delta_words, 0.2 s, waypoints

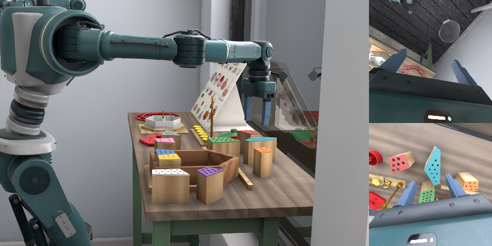R 226 329 1697, -2 100 0, 56 1 -83, 70. L -427 200 2281, 0 100 0, -50 0 87, 110. Base. Camera 1305, 0 20 98, 100 -1 0

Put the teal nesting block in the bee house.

R right 11 down 15 near 2 cw 9 open 1 L right 0 B500500500
